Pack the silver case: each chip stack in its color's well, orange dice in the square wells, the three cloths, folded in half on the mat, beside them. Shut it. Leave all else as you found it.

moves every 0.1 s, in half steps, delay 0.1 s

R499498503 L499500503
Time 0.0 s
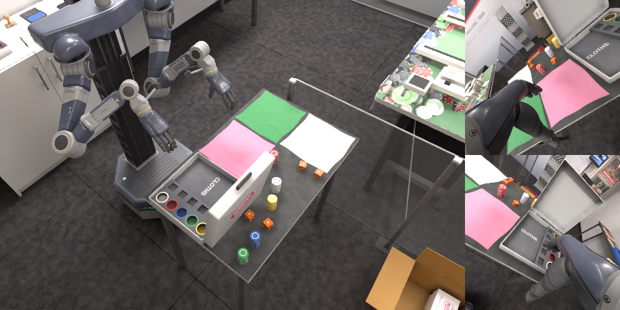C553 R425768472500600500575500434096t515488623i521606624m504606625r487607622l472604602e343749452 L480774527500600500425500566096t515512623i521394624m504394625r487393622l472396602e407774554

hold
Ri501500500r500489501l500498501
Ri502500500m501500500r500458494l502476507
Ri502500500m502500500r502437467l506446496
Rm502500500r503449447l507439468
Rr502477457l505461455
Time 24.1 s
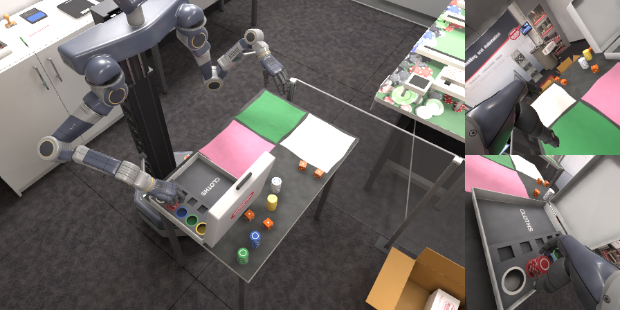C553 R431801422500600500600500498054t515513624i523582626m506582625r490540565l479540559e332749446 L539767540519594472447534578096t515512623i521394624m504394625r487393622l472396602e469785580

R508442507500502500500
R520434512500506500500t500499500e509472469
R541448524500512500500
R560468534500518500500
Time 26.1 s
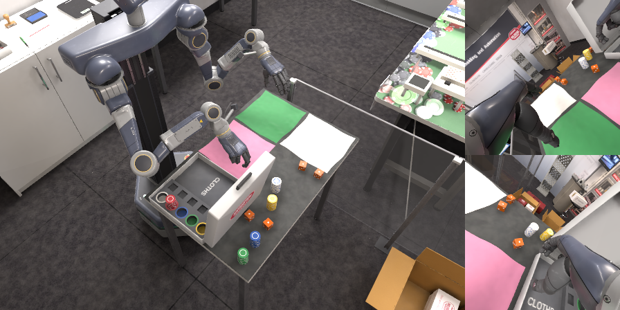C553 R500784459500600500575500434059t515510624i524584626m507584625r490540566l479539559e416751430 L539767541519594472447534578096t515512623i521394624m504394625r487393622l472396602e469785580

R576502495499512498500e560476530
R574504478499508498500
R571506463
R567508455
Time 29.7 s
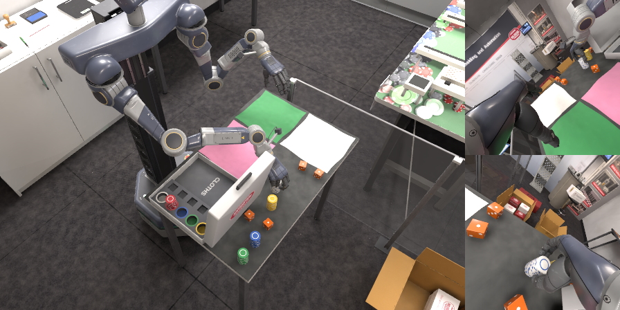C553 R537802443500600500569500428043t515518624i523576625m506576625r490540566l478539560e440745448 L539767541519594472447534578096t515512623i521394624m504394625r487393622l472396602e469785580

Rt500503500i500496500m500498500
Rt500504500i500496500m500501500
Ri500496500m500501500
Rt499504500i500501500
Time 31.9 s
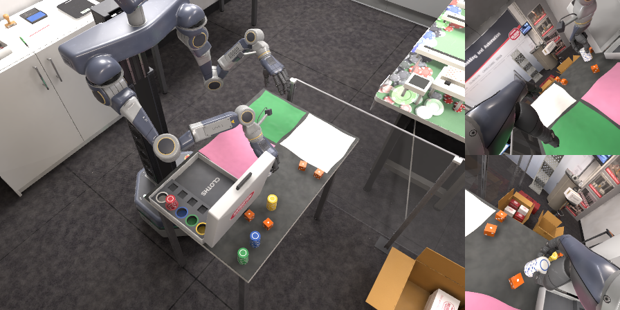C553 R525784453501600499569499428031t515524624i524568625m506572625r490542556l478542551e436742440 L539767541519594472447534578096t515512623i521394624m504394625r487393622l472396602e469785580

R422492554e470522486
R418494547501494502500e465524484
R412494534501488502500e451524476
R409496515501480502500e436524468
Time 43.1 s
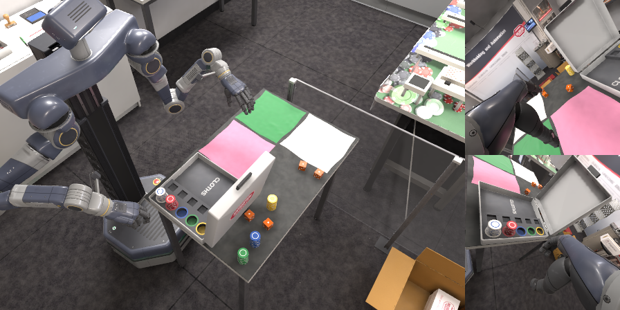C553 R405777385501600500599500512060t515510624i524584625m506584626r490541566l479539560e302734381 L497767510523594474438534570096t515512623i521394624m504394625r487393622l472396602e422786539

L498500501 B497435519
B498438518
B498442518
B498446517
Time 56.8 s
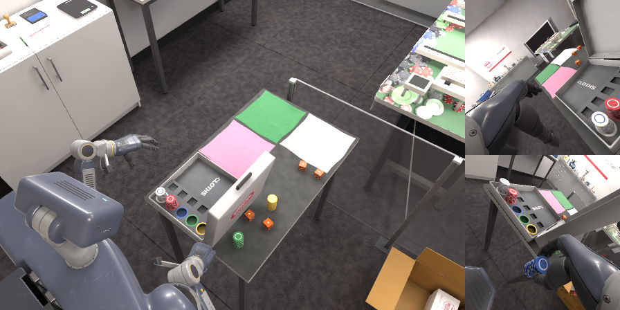C553 R463789356500600501532499595032t515523624i524569625m507570625r490543556l478541551e493779276 L409767450529594519421534449096t515512623i521394624m504394625r487393622l472396602e369785380

R447496541500522500500e360542552
R452496538500520500500
R453498535500520500500
R456496536500518500500
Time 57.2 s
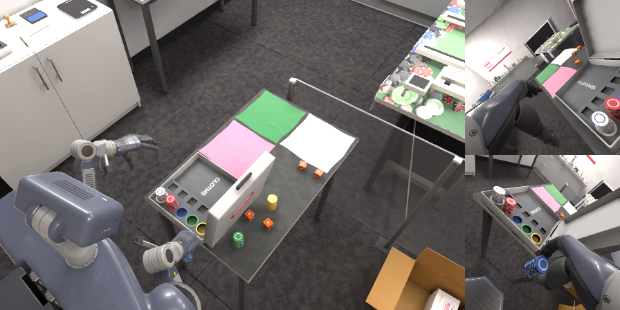C553 R450789366500600500549500587032t515523624i524569625m507570625r490543556l478541551e462789289 L409767450529594519421534449096t515512623i521394624m504394625r487393622l472396602e369786380

R466494531502514499500
R477494521502510499500
R489496510
hold
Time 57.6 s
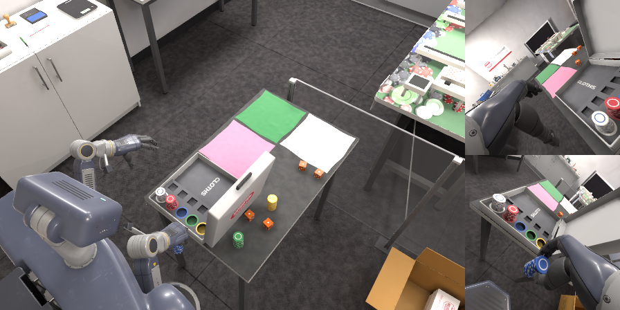C553 R442788373500600500558500581032t515523624i524569625m507570625r490543556l478541551e438785291 L409767450529594519421534449096t515512623i521394624m504394625r487393622l472396602e369786380

hold
hold
hold
hold
R500500496
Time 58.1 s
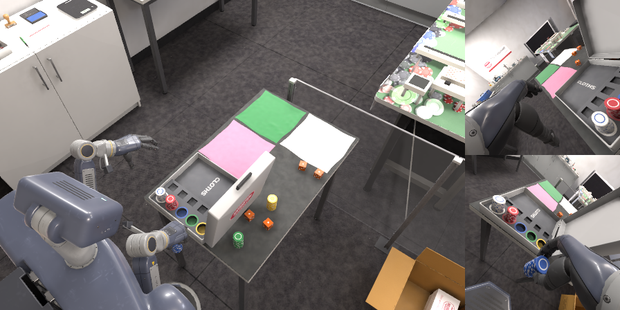C553 R442788373500600500558500581032t515523624i524569625m507570625r490543556l478541551e437785291 L409767450529594519421534449096t515512623i521394624m504394625r487393622l472396602e369786380

hold
hold
R499498498500502500500t503521494m499489496r500501500
R497498513
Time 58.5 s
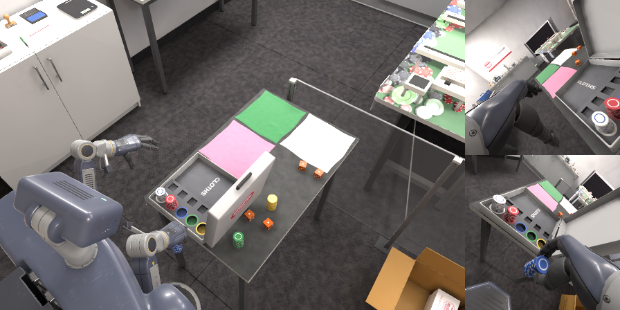C553 R442788373500600500558500581032t515523624i524569625m507570625r490543556l478541551e437785291 L409767450529594519421534449096t515512623i521394624m504394625r487393622l472396602e369786380

R497496529500504500500
R494496546500508500500
R491496561502510499500
R492496567502510499500
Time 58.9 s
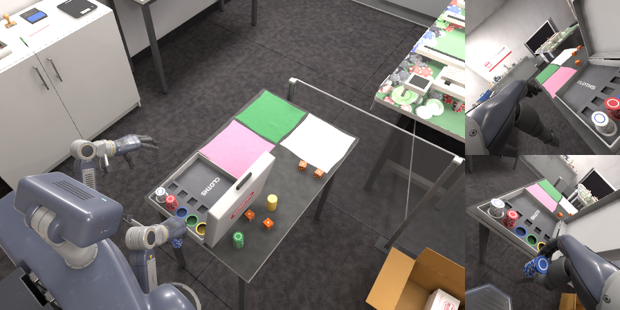C553 R441788380500600499562501579032t516523624i524569625m506569625r490543556l478541551e429782295 L409767450529594519421534449096t515512623i521394624m504394625r487393622l472396602e369786380

R492494567502510499500
R492494567502510499500e468470555
R492496567503510501500
R495500565503510501500
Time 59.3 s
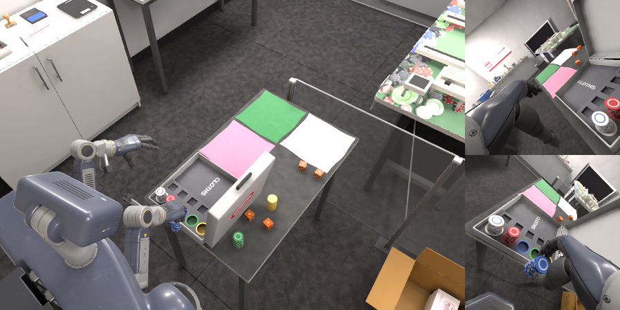C553 R439787395500600499567500574032t516523624i524569625m506569625r490543556l478541551e418774307 L409767450529594519421534449096t515512623i521394624m504394625r487393622l472396602e369786380

R499504564502508499500
R506514551
R513522534501502502500
R516524519
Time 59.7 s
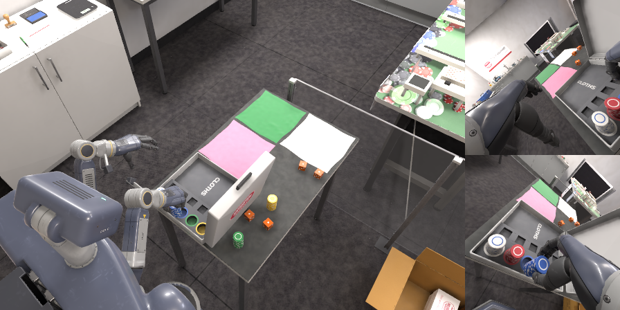C553 R439789410500600500572500570032t516523624i524569625m506569625r490543556l478541551e415768318 L409767450529594519421534449096t515512623i521394624m504394625r487393622l472396602e369786380

R513518511t501521494
R506508504502500499500
hold
hold
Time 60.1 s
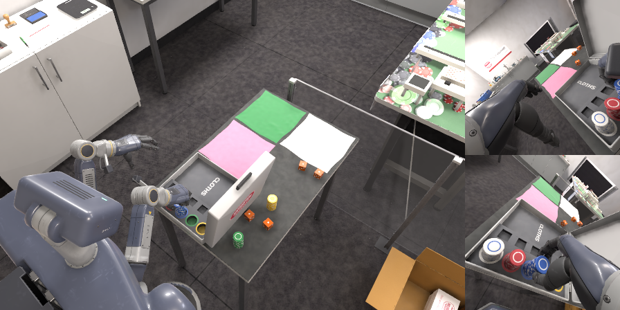C553 R442794413500600500572500569032t516523624i524569625m506569625r490543556l478541551e416768320 L409767450529594519421534449096t515512623i521394624m504394625r487393622l472396602e369786380

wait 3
R501496497
hold
Rt500521495
hold
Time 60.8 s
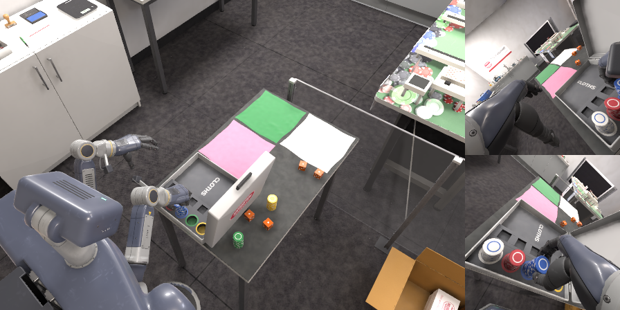C553 R442793413500600500572500569032t516523624i524569625m506569625r490543556l478541551e416768320 L409767450529594519421534449096t515512623i521394624m504394625r487393622l472396602e369786380

hold
hold
R501500497
R501504497501500502500
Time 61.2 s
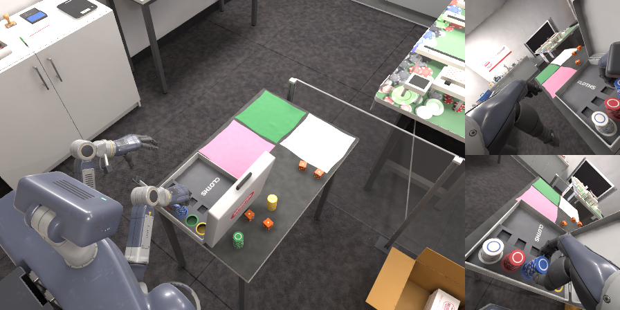C553 R442793413500600500572500569032t514523624i524569625m506569625r490543556l478541551e416768320 L409767450529594519421534449096t515512623i521394624m504394625r487393622l472396602e369786380

R503506496
R503506496
R500506496
R498506496501500502500
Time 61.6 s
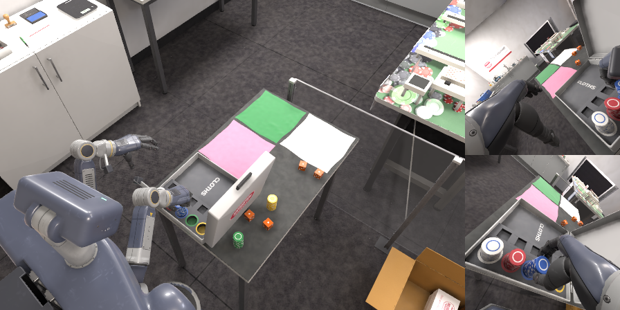C553 R442795413499600500572500569032t514523624i524569625m506569625r490543556l478541551e416768320 L409767450529594519421534449096t515512623i521394624m504394625r487393622l472396602e369786380

R499506498
R501504497
R501504497
hold
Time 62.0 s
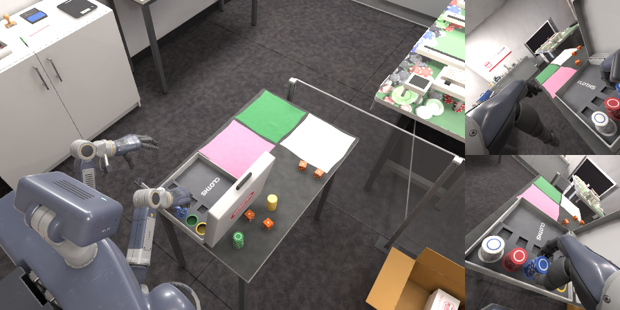C553 R442797413498600501572501569032t514523624i524569625m506569625r490543556l478541551e417769319 L409767450529594519421534449096t515512623i521394624m504394625r487393622l472396602e369786380

R500500496
hold
R499498498
hold
hold
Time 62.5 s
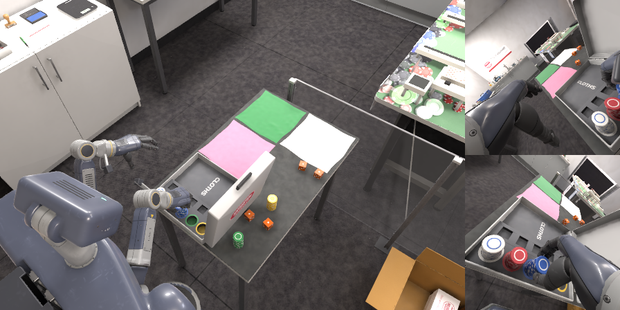C553 R442797413498600501572501569032t514523624i524569625m506569625r490543556l478541551e417769319 L409767450529594519421534449096t515512623i521394624m504394625r487393622l472396602e369786380

R501502497
R501508497
R500510496
R500510496
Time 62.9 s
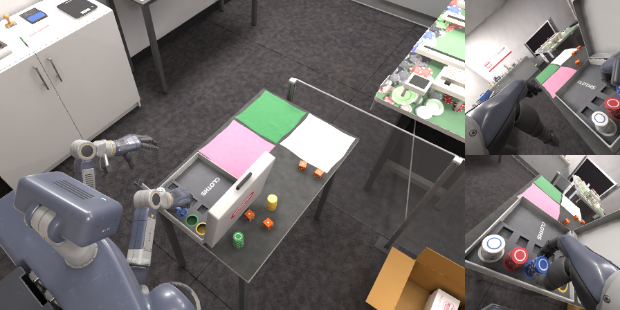C553 R442799413498600501572501569032t514523624i524569625m506569625r490543556l478541551e417769319 L409767450529594519421534449096t515512623i521394624m504394625r487393622l472396602e369786380

R499508498
R499504498t503521494
R501500497
hold
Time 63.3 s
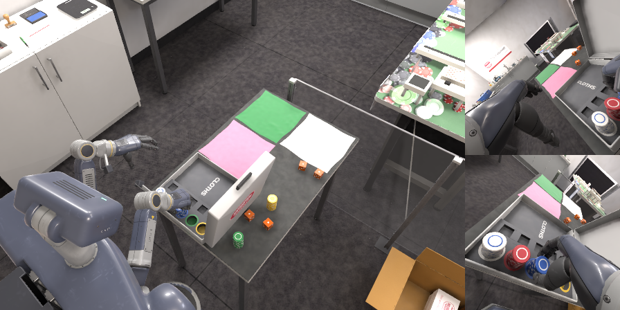C553 R442801413499600501572501569032t514523624i524569625m506569625r490543556l478541551e418770318 L409767450529594519421534449096t515512623i521394624m504394625r487393622l472396602e369786380

hold
R501498497t501511498i499494499m500495499
Rt499500500i500499500m500499500
Rt500499500i500502500m500501500
Rt500498500i500503500m500503500
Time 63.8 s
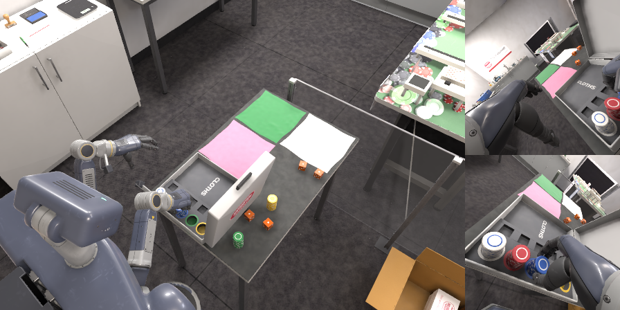C553 R442801413498600501572501569033t515522625i524570626m506570626r490543556l478541551e418770318 L409767450529594519421534449096t515512623i521394624m504394625r487393622l472396602e369786380

Rt500497500i500504500m500504500
Rt500493500i500508500m500508500r500499502l500499501
Rt500493500i500508500m500508500r500500504l501498505
R499500498r500499504l500499504
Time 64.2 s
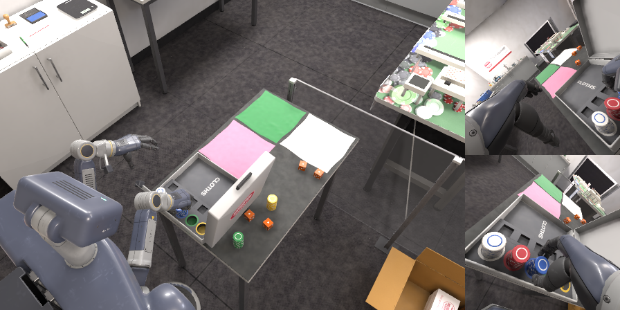C553 R442801413499600501572501569042t515517625i524575626m506575626r490543556l478541551e418770318 L409767450529594519421534449096t515512623i521394624m504394625r487393622l472396602e369786380

Rt500498500r500497505l500499503
Rr500497504l500499504
Rr500499504l501499504
Rt500501500r500500502
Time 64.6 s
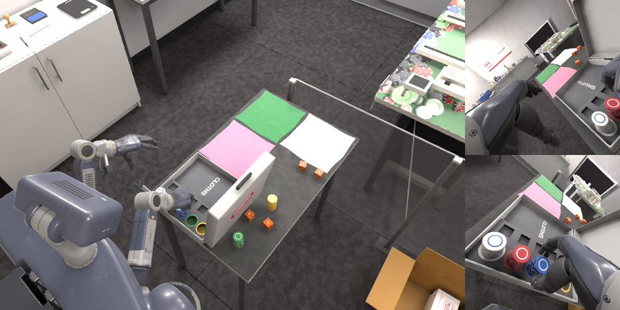C553 R442801413499600501572501569053t515513625i524580626m506580626r490540562l478539556e418770318 L409767450529594519421534449096t515512623i521394624m504394625r487393622l472396602e369786380

Rr500500502
Rl500500501
hold
R501488497r500500501
R501468497
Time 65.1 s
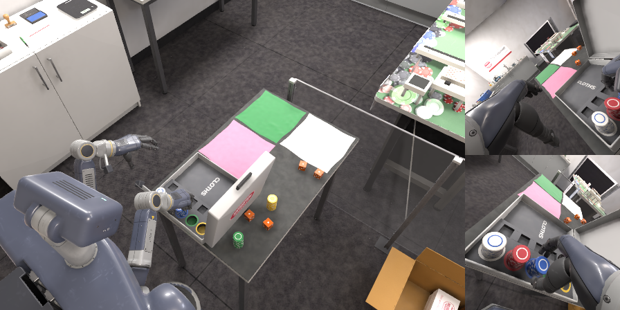C553 R442801413498600500572501569052t515513625i524580626m506580626r490540566l478539559e418770318 L409767450529594519421534449096t515512623i521394624m504394625r487393622l472396602e369786380

R499452480502498499500t500499500i500501500
R499448451500494500500
R499458424500492500500i500501500m500501500
R502480407499490498500t500499500
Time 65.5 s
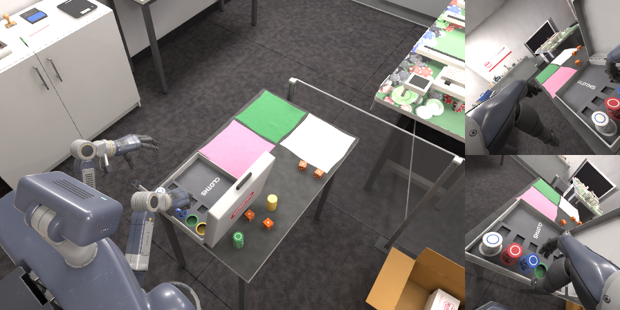C553 R442791406498600501570500572053t515513625i524581626m506580626r490540566l478539559e416769316 L409767450529594519421534449096t515512623i521394624m504394625r487393622l472396602e369786380

R502494400499488498500t500498500i500502500m500502500e544548428
R501498401497488499500e564552429
R505500401497486499500e574546430
R517502401498484501500e591544433
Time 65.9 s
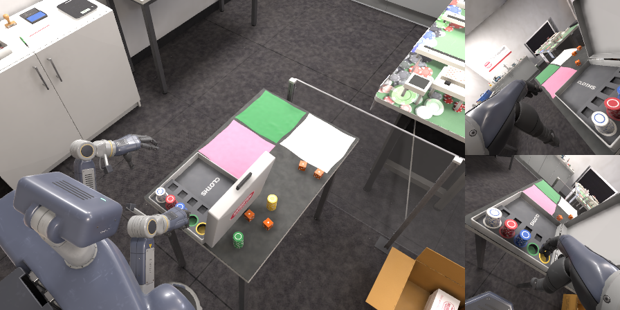C553 R442789385500600501563499578056t515511625i524583626m506582626r490540566l478539559e424779300 L409767450529594519421534449096t515512623i521394624m504394625r487393622l472396602e369786380

R525500417499486503500e602536450
R527500443500490504500e589524472
R527502461500492504500e582516485
R526502468499492503500e607512499
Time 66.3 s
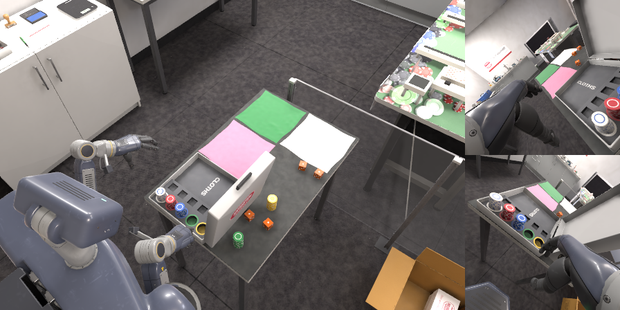C553 R447789370497600502555500583057t515511625i524583626m506582626r490540566l478539559e446787289 L409767450529594519421534449096t515512623i521394624m504394625r487393622l472396602e369786380

R526498471502492504500e648500516
R533496467502490504500e674480514
R544498459503488505500e672456488
R550502454501488506500e651438452
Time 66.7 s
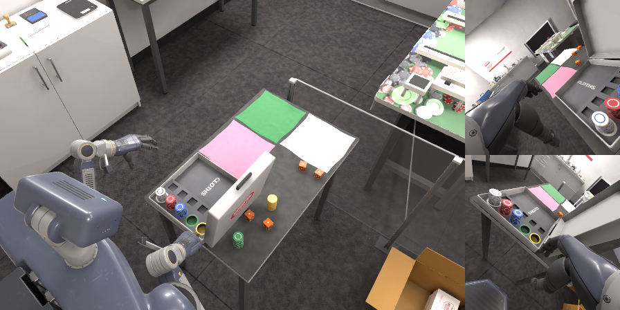C553 R454788364495600504549499587057t515511625i524583626m506582626r490540566l478539559e478787291 L409767450529594519421534449096t515512623i521394624m504394625r487393622l472396602e368786380

R554502447501486506500e627418414
R558500443502484508500e607392375
R565502442503482510500e576368346
R572502452504482512500e538350343
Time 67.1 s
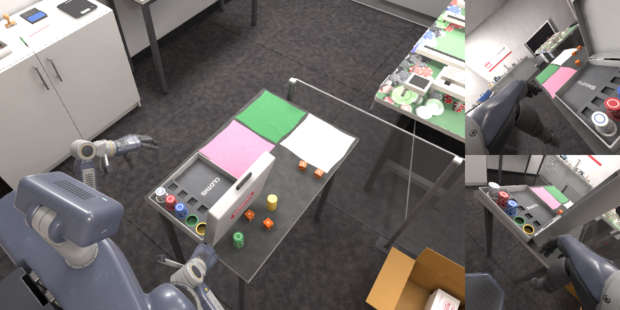C553 R467789352489599504538500592057t515511625i524583626m506582626r490540566l478539559e508768273 L409767450529594519421534449096t515512623i521394624m504394625r487393622l472396602e369786380

R576502468505482513500t500499500i500501500m500501500
R577502505506486517500
R577502546507492519500
R572500571507496519500
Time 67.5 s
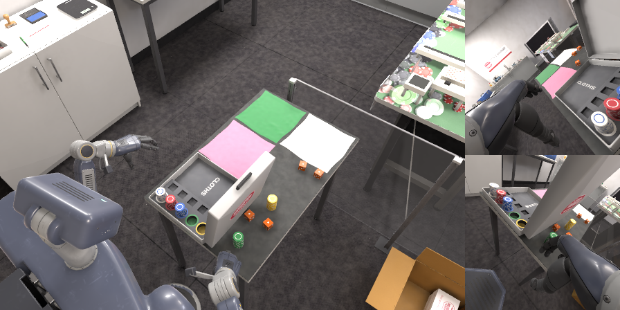C553 R483790349477597505527501596058t515510625i524583626m506583626r490540566l478539559e515737247 L409767449529594519421535449096t515512623i521394624m504394625r487393622l472396602e369786380

R565502579506498517500t500499500m500501500
R561504579506498517500e545482565
R555504575506498517500e536492565
R542508568505500513500e525510561
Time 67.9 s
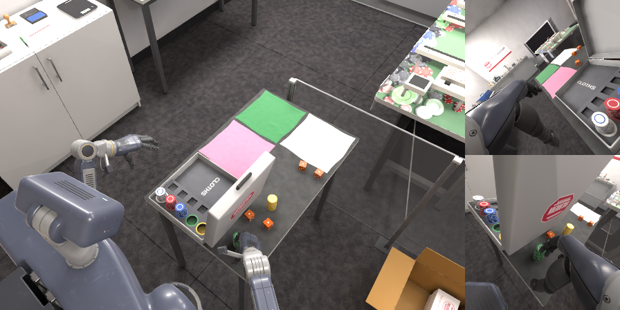C553 R497790367464593508525501597059t515510625i524584626m506584626r490540566l478539559e526730260 L409767450529594519421534449096t515512623i521394624m504394625r487393622l472396602e369786380

R527514561505500509500e517520554
R513514547
R503514532
R498508514
